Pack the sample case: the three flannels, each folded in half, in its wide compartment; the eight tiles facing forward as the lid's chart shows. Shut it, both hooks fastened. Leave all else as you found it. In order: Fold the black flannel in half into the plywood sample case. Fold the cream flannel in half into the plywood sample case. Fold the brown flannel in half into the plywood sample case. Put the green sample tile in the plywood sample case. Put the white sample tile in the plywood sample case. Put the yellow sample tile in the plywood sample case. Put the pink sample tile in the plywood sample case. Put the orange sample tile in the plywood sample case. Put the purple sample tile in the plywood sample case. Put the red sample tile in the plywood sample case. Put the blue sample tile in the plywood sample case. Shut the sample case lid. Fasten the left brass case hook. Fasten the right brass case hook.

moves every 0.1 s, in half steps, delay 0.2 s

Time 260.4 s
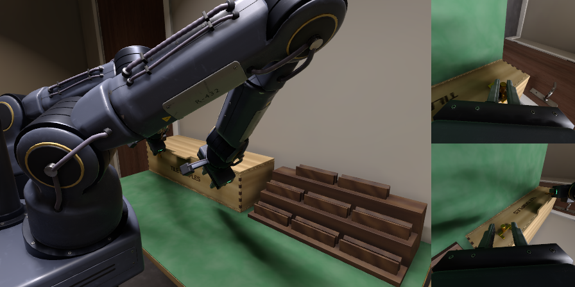C514 R493571431479566572452429552036e522479334 L435570508478565573453428550015e458494397

hold
hold
hold
L497500500
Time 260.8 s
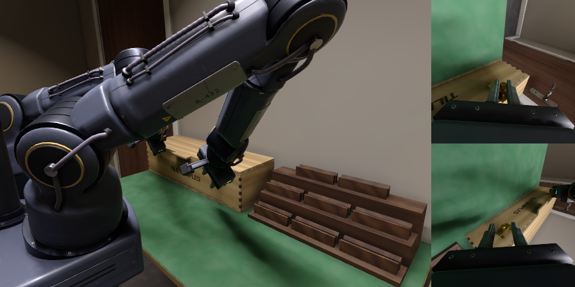C514 R493571431479566572452429552036e522479334 L435570508478564573453427550015e458495397

hold
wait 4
L496500501
hold
L496500501
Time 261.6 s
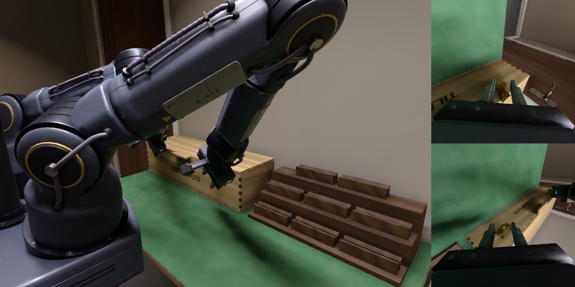C514 R493571431479566572452429552036e522479334 L435570508478564573453427549032e458495397

hold
hold
L493490483
L488480462499500499503
L481472445495500494500
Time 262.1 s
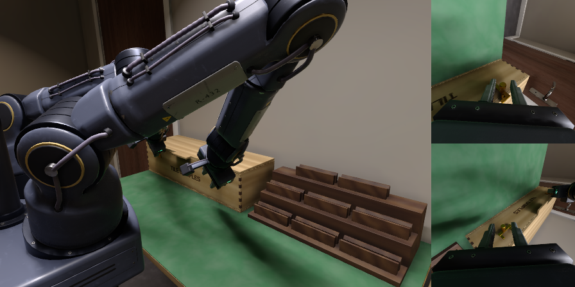C514 R493571431479566572452429552036e522479334 L435570508478564573453427550032e458495397

L474472440487500488505
L473474446480502480500
L477478459475502474500
L480480472473500476500e415362576
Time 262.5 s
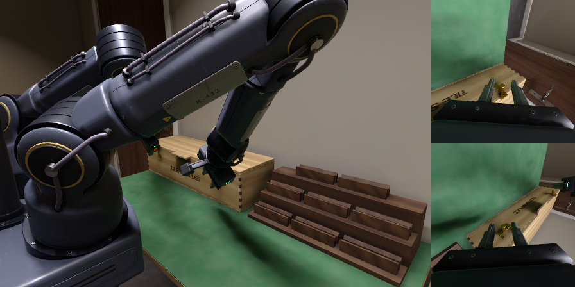C514 R493571431479566572452429551036e522479334 L431565497482570569449433554037e453485391

L483482481474500477504e414392571
L482482486474500477500e414412569
L482482489476500476500e410426567
L479482495477498477500e411438566
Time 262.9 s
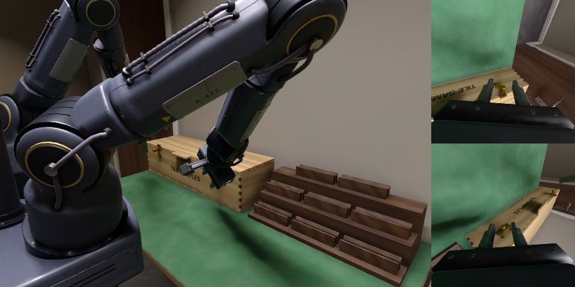C514 R493571431479566572452429551036e522479334 L428561491496583555440454565041e436457404

L479484497477500477505e414452560
L477484504477500477500e417462560
L477486507474500477500e420472558
L475486511474500477500e426480558
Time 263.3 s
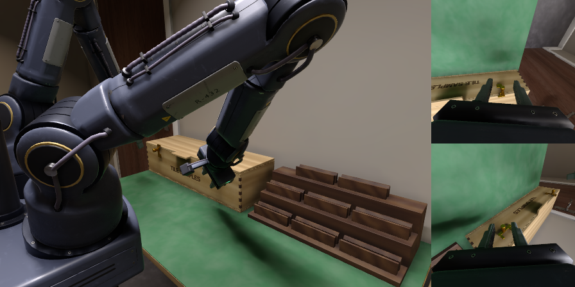C514 R493571431479566572452429552036e522479334 L424558490510591541434476571046e417443418

L471488515474500477504e431488558
L469490522477500477500e440494562
L469492525479498479500e450500561
L473492521481500482500e466504549
